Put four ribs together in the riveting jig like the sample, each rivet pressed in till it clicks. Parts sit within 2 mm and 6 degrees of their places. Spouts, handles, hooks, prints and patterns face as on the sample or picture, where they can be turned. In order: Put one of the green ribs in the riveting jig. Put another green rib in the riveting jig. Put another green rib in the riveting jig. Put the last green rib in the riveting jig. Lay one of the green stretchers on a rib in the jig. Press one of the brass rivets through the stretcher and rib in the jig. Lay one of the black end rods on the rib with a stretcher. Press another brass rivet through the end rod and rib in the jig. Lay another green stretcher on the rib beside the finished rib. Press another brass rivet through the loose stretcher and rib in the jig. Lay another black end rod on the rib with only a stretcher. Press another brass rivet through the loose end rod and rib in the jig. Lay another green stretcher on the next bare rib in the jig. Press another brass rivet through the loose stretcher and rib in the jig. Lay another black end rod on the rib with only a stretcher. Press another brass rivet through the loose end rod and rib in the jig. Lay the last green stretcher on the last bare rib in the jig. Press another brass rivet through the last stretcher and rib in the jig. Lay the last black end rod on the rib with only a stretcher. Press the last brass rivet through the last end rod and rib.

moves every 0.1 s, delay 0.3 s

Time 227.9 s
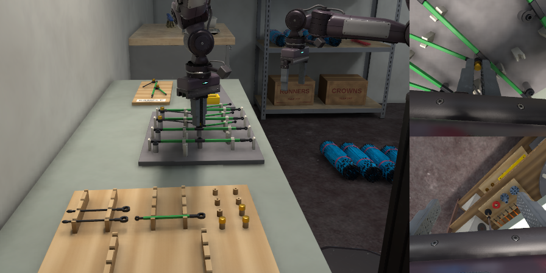C521 R570589603500600500438500421110e653540568 L493595522499600500426500433009e498483461

L501509500
L501508500
L501506500
L501503500
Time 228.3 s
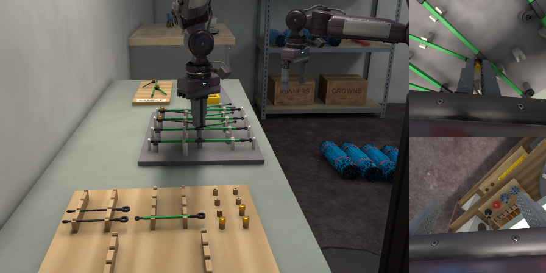C521 R570589603500600500438500421110e653540568 L493595522499600500426500433009e498484462

L501501500
L501499500500500500500
hold
hold
L501499500500500500510
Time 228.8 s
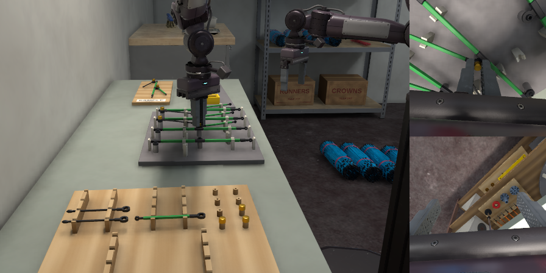C521 R570589603500600500438500422110e653540568 L493595522500600500426500433009e498484461

L501499500500500500508
hold
hold
hold
hold
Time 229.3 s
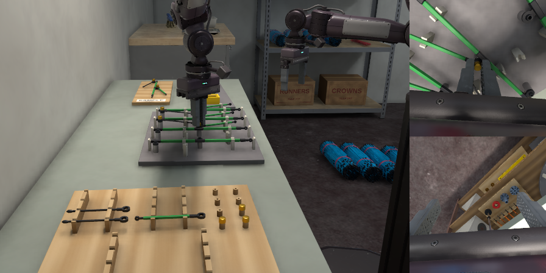C521 R570589603500600500438500422110e653540568 L493595522500600500426500433009e498483461

L502499500
L502496500
L501493500
L501488500
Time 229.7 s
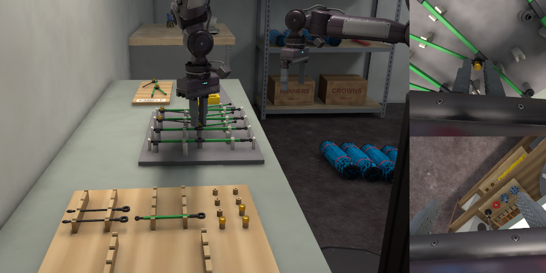C521 R570589603500600500438500421110e653540568 L493595522500600500426500433017e498483461

L500485498
L497486490500497500500
L493491479500494500500e505490484
L488495464500491500500
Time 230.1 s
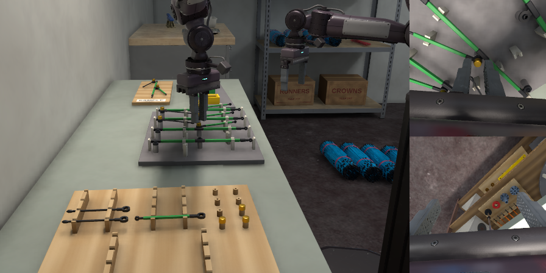C521 R570589603500600500438500421110e653540568 L493591522500600500426500433017e499482459

L483498453500489500500
L481500447500487500500
L480499446500487501500
L480499446500487501500
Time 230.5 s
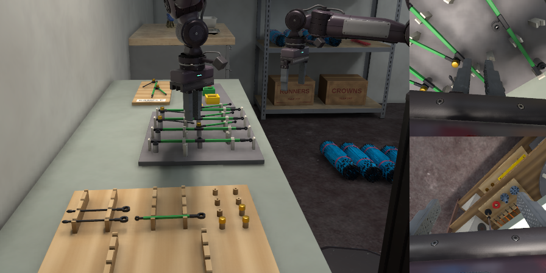C521 R570589603500600500438500421110e653540568 L487588507500600500435500424017e504477448

L480499446500487500500
L480499446500486500500
L480499445500486500500
L480499445500487500500
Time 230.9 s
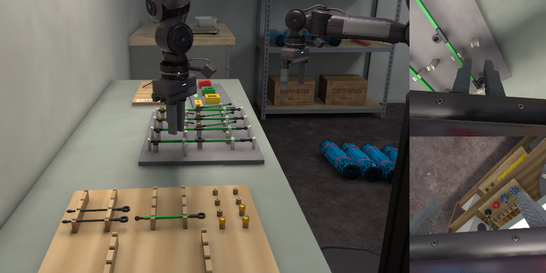C521 R570589603500600500438500421110e653540568 L478588483500600500452500412017e513473435

L480499445499487500500
L480498446499487501500
L480498446500487501500
L480499446500486500500
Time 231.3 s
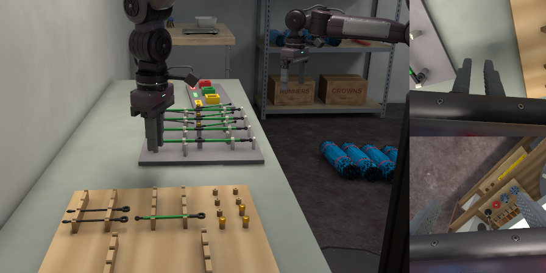C521 R570589603500600500438500421110e653540568 L469588458500600500472500404017e518470430

L480499446500486500500
L480500447500487500500
L482501450499488501500
L486505462499490501500
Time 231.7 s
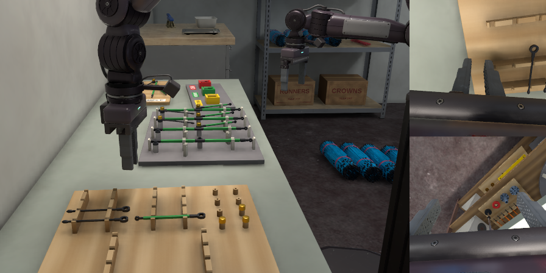C521 R570589603500600500438500421110e653540568 L459588434500600500492500400017e517471430

L491508474500493500500e486514518
L496508486
L498506496
L502506499
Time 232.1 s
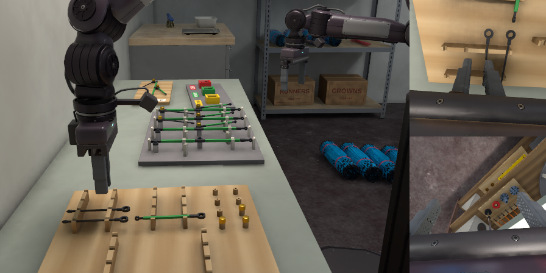C521 R570589603500600500438500421110e653540568 L453591416501600500508500400017e512476436

L502503500
hold
hold
hold
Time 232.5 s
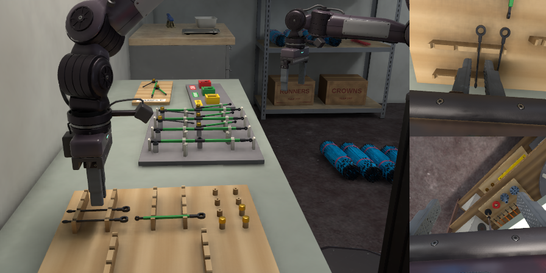C521 R570589603500600500438500422110e653540568 L452594415500600500508500400017e511479438

hold
hold
L503498500
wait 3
L501502501
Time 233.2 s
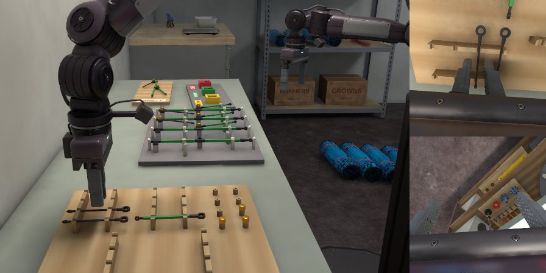C521 R570589603500600500438500421110e653540568 L452594415500600500508500400017e511478438

L501505501
L502508500
L502509500
L502507501
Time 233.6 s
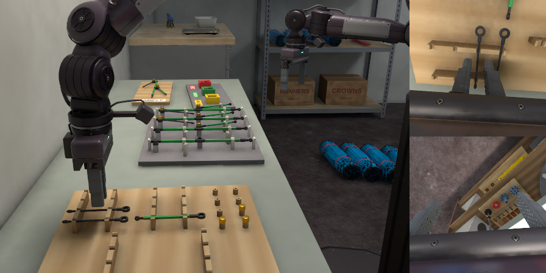C521 R570589603500600500438500421110e653540568 L452595415500600500508500400017e510479439

L501503500
L502501500
hold
hold
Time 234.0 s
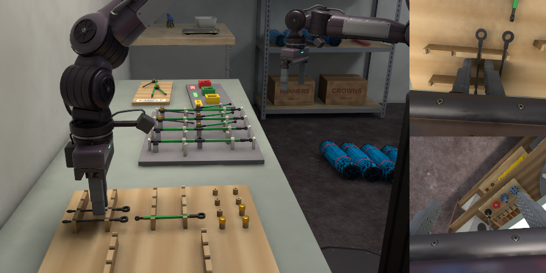C521 R570589603500600500438500421110e653540568 L452599415500600500508500400017e510482441

L501498500500500501482
hold
hold
hold
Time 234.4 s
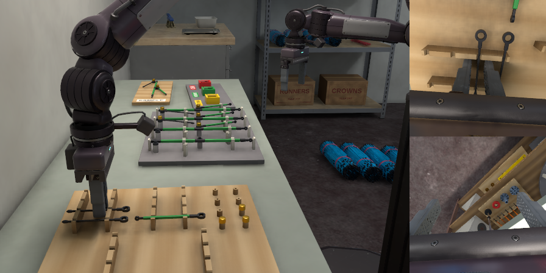C521 R570589603500600500438500421110e653540568 L452599415500600500508500400017e510482440

hold
hold
L501494501
L501488501
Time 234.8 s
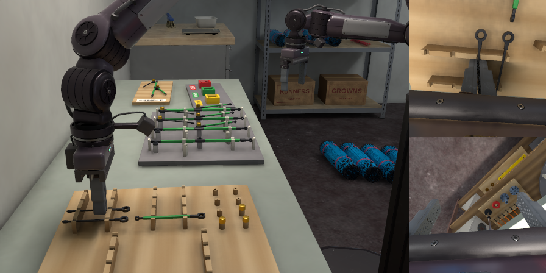C521 R570589603500600500438500421110e653540568 L452599415500600500508500400002e510482440

L502481501
L503477502500501500500
L504479507500507500500
L505486514500515499500
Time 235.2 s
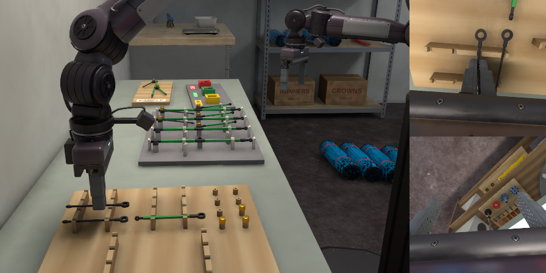C521 R570589603500600500438500421110e653540568 L452594415499600500508500400002e511478438

L507493524500525499500
L509497532500533500500
L511498536500537500500
L512499537500538500500
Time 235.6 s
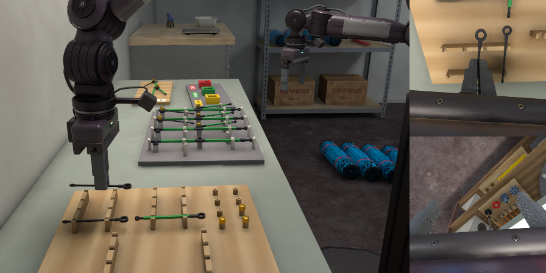C521 R570589603500600500438500421110e653540568 L454588421500600500485500401002e514473434

L511499537500539500500
L511499537500539500500
L511499537500538500500
L511499537500539500500
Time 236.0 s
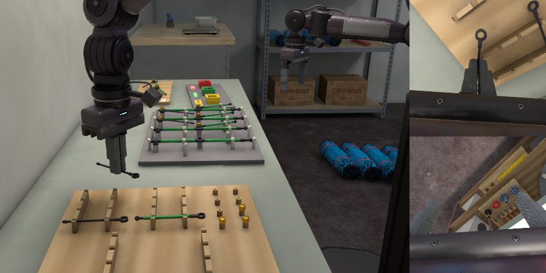C521 R570589603500600500438500422110e653540568 L458588437500600500433500426002e516471431

L511499537500539500500
L510499538500539500500
L511499537500539500500
L511499537500538500500
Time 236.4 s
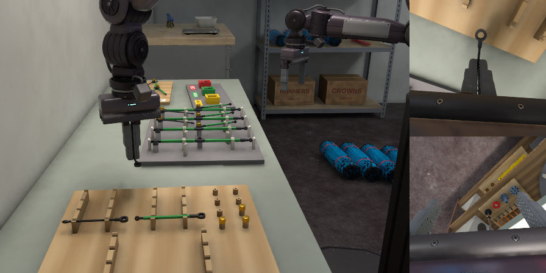C521 R570589603500600500438500421110e653540568 L462588454500600500403500477002e516471432

L511499537500538500500e489501510
L511499537500539500500
L510499537501539500500
L511500537500539500500
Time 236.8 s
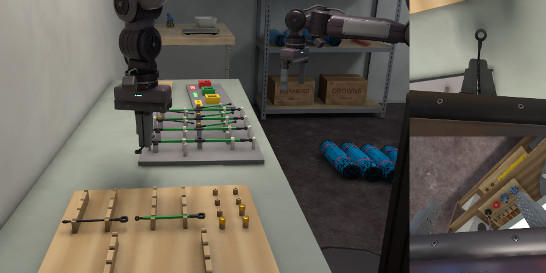C521 R570589603500600500438500421110e653540568 L467588470500600499406500535002e513472435

L510499537500539500500
L511499537500539500500
L511499537500539500500e485501522
L511499537500538500500
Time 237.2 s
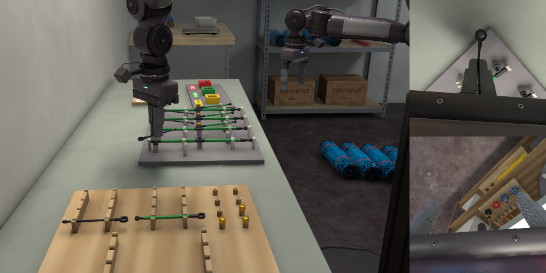C521 R570589603500600500438500421110e653540568 L470588487500600500443500582002e508474441

L510499536500537500500
L510502533500535500500
L508505526500528500500
L506509517500519500500
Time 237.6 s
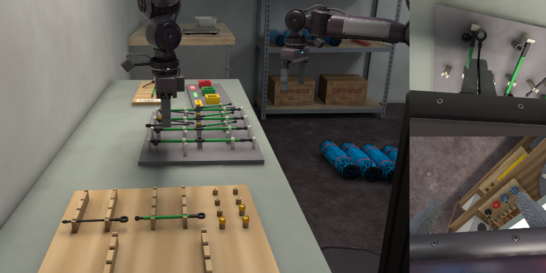C521 R570589603500600500438500421110e653540568 L475588503500600500499500600002e502474451

L504510509501510500500
L502510503
L501506500
L501503500500500501500
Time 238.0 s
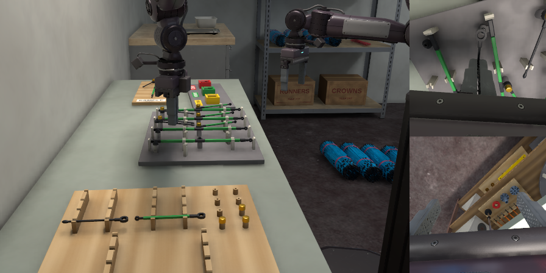C521 R570589603500600500438500421110e653540568 L477592512500600500530500595002e499476458

hold
hold
hold
L501500500
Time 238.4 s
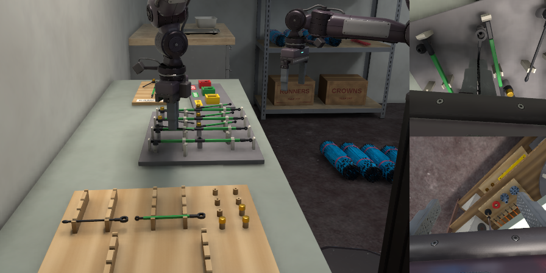C521 R570589603500600500438500421110e653540568 L477595512499600500530500595002e498477458

L501502500
L502504500
L501505500
L501504500500500500500
L501502500
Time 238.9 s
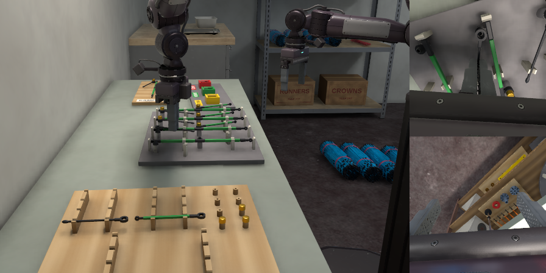C521 R570589603500600500438500421110e653540568 L477596512500600500530500595002e498478459

hold
hold
L501500500500500500512
hold
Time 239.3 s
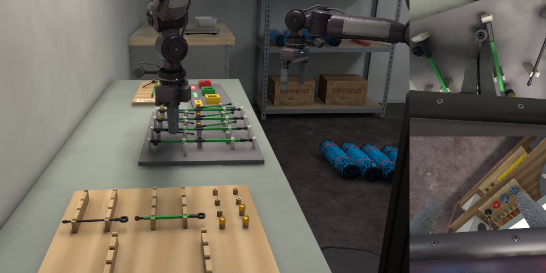C521 R570589603500600500438500421110e653540568 L477597512500600500530500595002e498479460

hold
hold
hold
hold
L502496500
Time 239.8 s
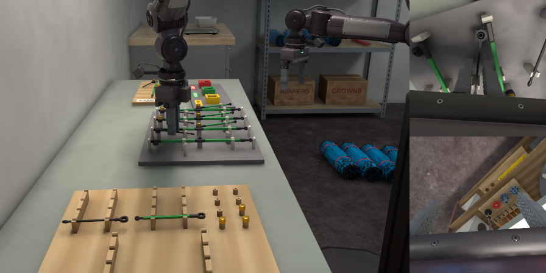C521 R570589603500600500438500421110e653540568 L477597512500600500530500595014e498479460

L502492500
L501487500
L501482500
L503481494500497500510
L508486485500492500500
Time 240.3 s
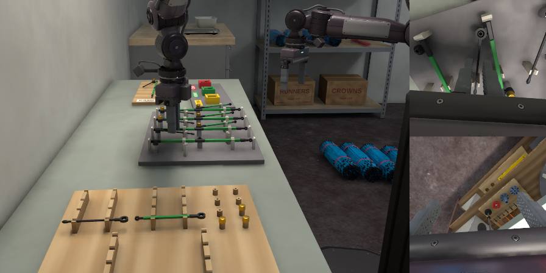C521 R570589603500600500438500421110e653540568 L477594512500600500530500595014e498477458

L512491473500485500500
L517496460500478500500
L521499450500474500500
L523499447500472500500
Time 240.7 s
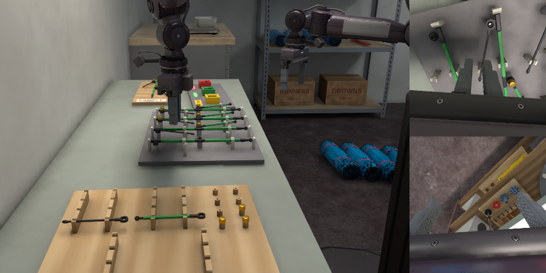C521 R570589603500600500438500421110e653540568 L479588505500600500518500598014e502475450

L523499447500471500500
L523500447500471500500
L522499447500471500500e538489470
Re499502501 L523499446500471500500e541490471
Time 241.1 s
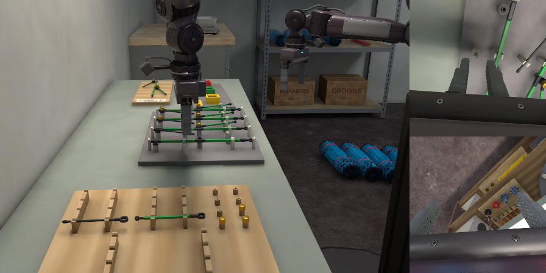C521 R570589603500600500438500421110e653540568 L489588482500600500476500597024e516471432

L523499447500471500500e542490475
L522499447500471500500e541489480
L522500447500471500500e540491484
L523500447500471500500
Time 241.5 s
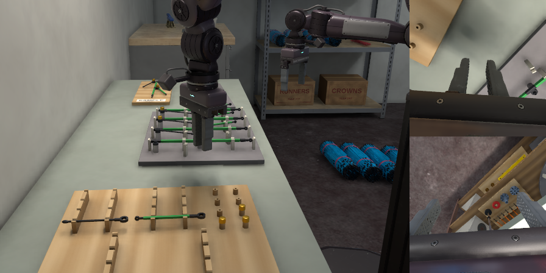C521 R570589603500600500438500421110e653540568 L498588458500600500436500576024e534466419

L523500447499472500500
L521500449499473500500e532494493
L519503456500477500500
L514508468500483500500
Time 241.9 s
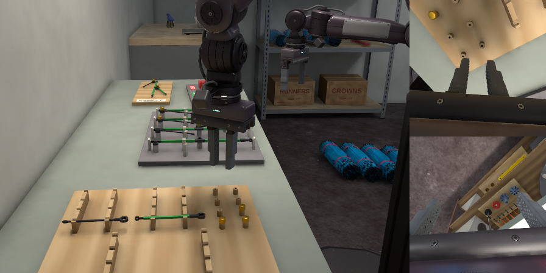C521 R570589603500600500438500421110e653541568 L508588435500600500409500541024e551461413

L508511481500489500500
L503510492
L501508498
L501505501
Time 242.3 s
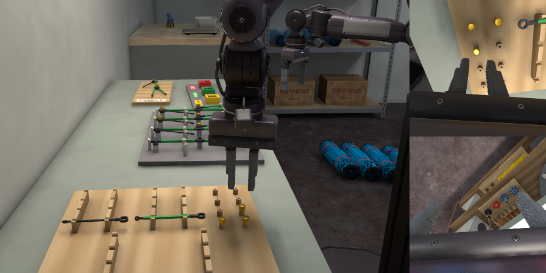C521 R570589603500600500438500421110e653540568 L514592420500600500401500514024e558462412

hold
hold
hold
L500502500
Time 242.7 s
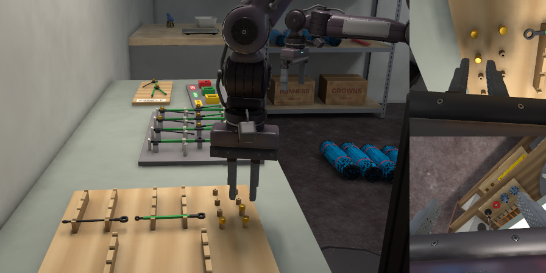C521 R570589603500600500438500421110e653540568 L515594419500600500401500514024e557463412

L500505500
L501508500
L501510500
L501508500
L501504500
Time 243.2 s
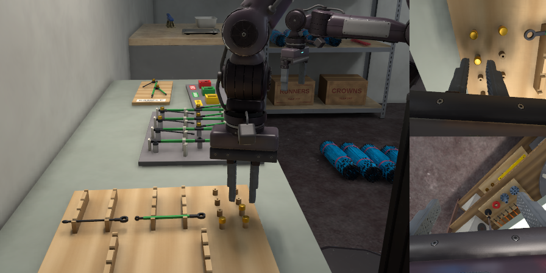C521 R570589603500600500438500421110e653540568 L514596419500600500401500514024e555464412

hold
hold
L501499501500499500476
hold
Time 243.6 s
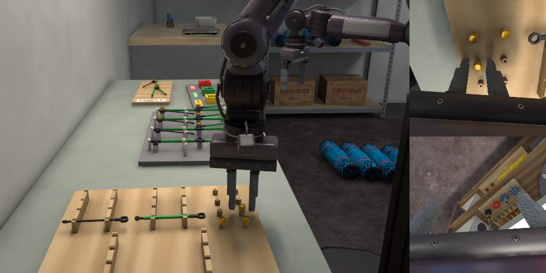C521 R570589603500600500438500421110e653540568 L514599419500600500401500514024e553465412

hold
hold
hold
hold
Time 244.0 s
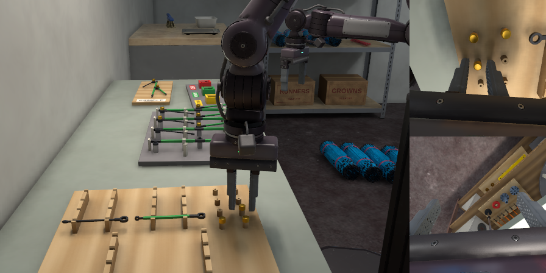C521 R570589603500600500438500421110e653540568 L514599419500600500401500513024e553466412

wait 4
L501500500
hold
hold
L501495500
L501489500
L501481501e514492498
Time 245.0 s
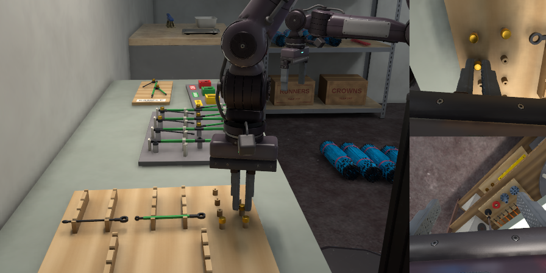C521 R570589603500600500438500421110e653540568 L514600419500600500401500513010e553466413

L500476503500499500500
L496479510500495500500
L490485521500489500500
L483493536500481500500
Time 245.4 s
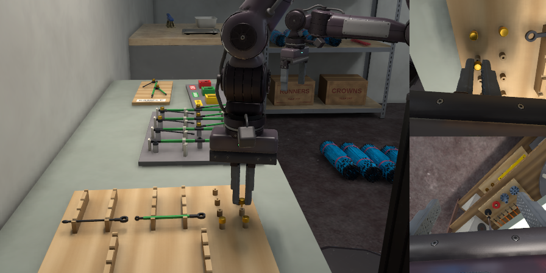C521 R570589603500600500438500421110e653540568 L514594420500600500401500513010e558462412

L477498548500475500500e480519502
L474499554500473500500
L473499555500472500500e458513511
L473499555500471500500e445502518
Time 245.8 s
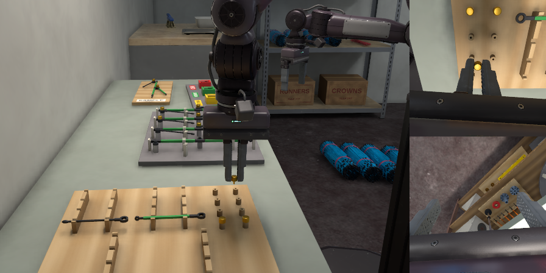C521 R570589603500600500438500422110e653540568 L508589431500600500400500491010e554466412

L474499556500470500500e442499525
L475500557500470500500
L474499556501470500500
L474498555501470501500
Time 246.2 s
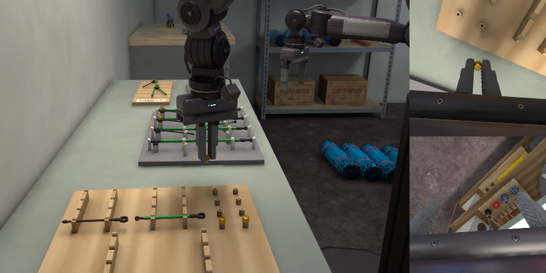C521 R570589603500600500438500421110e653540568 L495588456500600500413500450010e532468420

L474499556500470501500
L474499556500470500500
L474499555500471500500
L475499554500472500500
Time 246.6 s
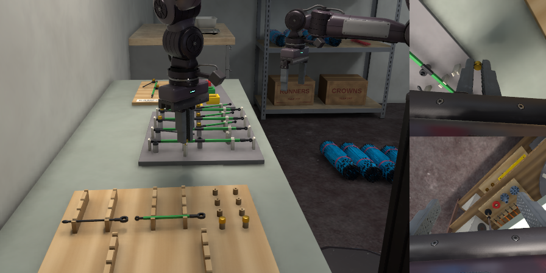C521 R570589603500600500438500421110e653540568 L483589481500600500444500417010e512471436

L477499551500473500500
L482499539500478501500
L488500527500485501500
L495500513501493501500
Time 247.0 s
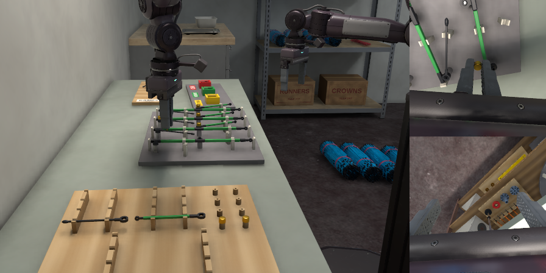C521 R570589603500600500438500421110e653540568 L471589505500600500485500401010e499474456

L499500504501498500500
hold
hold
hold
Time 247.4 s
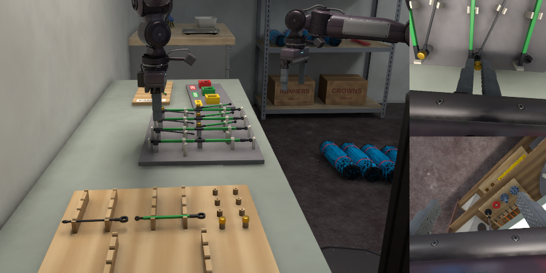C521 R570589603500600500438500421110e654540568 L466589515500600500504500400010e497476463

L501501501
L501503500
L502506500
L502507500
